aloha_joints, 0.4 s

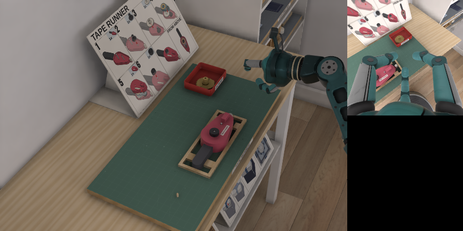R joints 33 -13 125 61 -57 83, 473 -118 213, 76 -23 -61, -58 -68 -45, 40, tips 0 -28 152, 25 14 152, -25 14 152. Torso joints 766. Camera -172 821 1098, 53 -50 -68, -71 -70 -3
[0.568, -0.236, 2.175, 1.066, -0.988, 1.446, 0.27, 0.000, -0.028, 0.152, 0.025, 0.014, 0.152, -0.025, 0.014, 0.152, 0.766]

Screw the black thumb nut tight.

done
